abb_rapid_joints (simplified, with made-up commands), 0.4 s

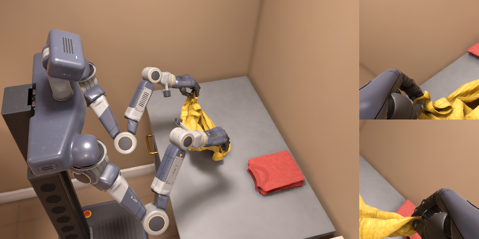R joints 32 50 -51 108 25 -78 23, 575 -114 1070, 36 9 -93, 90 24 37, 0, tips 17 46 121, 23 57 126, 3 52 124, -12 48 122, -28 50 110. L joints -54 56 64 116 -28 -79 -37, 546 182 1069, 36 2 -93, -93 -3 -36, 0, tips 16 -46 121, 20 -60 126, 5 -57 125, -13 -52 122, -27 -54 109. Torso joints 598. Base. Camera 203 -959 2180, 16 67 -73, 97 -24 0
T_ROB_R: MoveAbsJ [32.4,50.4,-51.2,107.6,25.1,-77.9,23.4], v10, fine, tool0;
T_ROB_R: g_MoveTo 0.0;
T_ROB_R: Set_thumb [17.0,46.4,121.4];
T_ROB_R: Set_index [23.4,57.2,126.4];
T_ROB_R: Set_middle [3.3,51.7,124.3];
T_ROB_R: Set_ring [-12.3,47.9,121.7];
T_ROB_R: Set_little [-28.1,49.9,109.6];
T_ROB_L: MoveAbsJ [-53.9,56.2,64.1,116.4,-28.3,-78.6,-36.6], v10, fine, tool0;
T_ROB_L: g_MoveTo 0.0;
T_ROB_L: Set_thumb [16.1,-45.7,121.0];
T_ROB_L: Set_index [19.6,-60.4,125.8];
T_ROB_L: Set_middle [4.8,-57.3,125.0];
T_ROB_L: Set_ring [-12.6,-52.2,122.1];
T_ROB_L: Set_little [-27.2,-54.3,109.3];
Set_torso [597.7];
Set_base [0.0,0.0,0.0];

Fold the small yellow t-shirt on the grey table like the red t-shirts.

T_ROB_R: MoveAbsJ [32.4,55.8,-47.8,113.2,21.5,-81.8,29.8], v200, fine, tool0;
T_ROB_R: Set_thumb [18.8,66.7,111.1];
T_ROB_R: Set_index [19.8,37.6,118.1];
T_ROB_R: Set_middle [4.1,46.3,121.1];
T_ROB_R: Set_ring [-12.3,47.8,121.7];
T_ROB_R: Set_little [-28.0,49.9,109.7];
T_ROB_L: MoveAbsJ [-54.4,61.6,57.2,118.2,-36.0,-74.0,-31.9], v200, fine, tool0;
T_ROB_L: Set_thumb [18.1,-65.8,110.8];
T_ROB_L: Set_index [19.7,-42.4,118.3];
T_ROB_L: Set_middle [4.7,-49.5,121.4];
T_ROB_L: Set_ring [-12.6,-52.9,122.1];
T_ROB_L: Set_little [-27.3,-54.2,109.3];
